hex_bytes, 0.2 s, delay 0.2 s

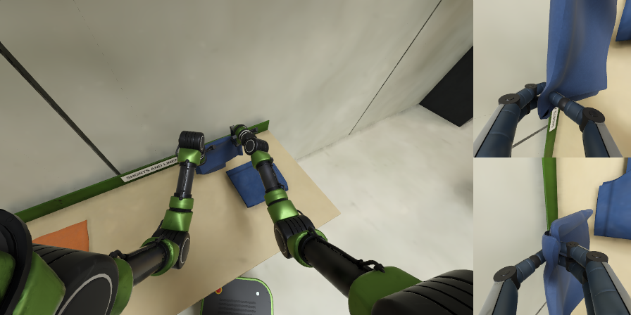R -12 695 655, -29 77 57, 39 64 -66, 4, tips 0 -11 144, 12 10 145, -12 9 146. L -192 695 562, -27 66 70, 33 75 -57, 3, tips 0 3 142, 12 -14 149, -12 -20 145. Base. Head 4 53. Camera 1837, 0 80 60, 100 0 0

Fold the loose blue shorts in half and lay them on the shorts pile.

7FA8007FB800800800FFF8008008008008008008008008007FC8007FC800800800FFF80080080080080080080080080097758E805800800
